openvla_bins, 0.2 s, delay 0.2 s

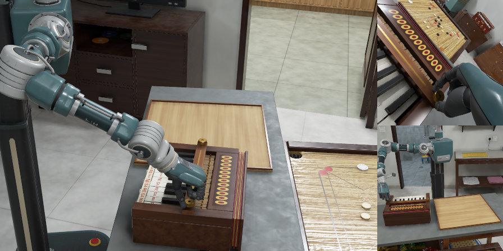R 0 188 1327, -1 88 48, 98 -9 19, 4, tips 6 32 125, 25 57 126, 6 45 69, -10 42 62, -22 41 56. Base. Camera 960, 2 -87 -49

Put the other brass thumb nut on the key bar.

128 128 128 128 128 128 0 129 128 127 126 129 128 128 128 128 128 128 128 128 128 128 128 128 128
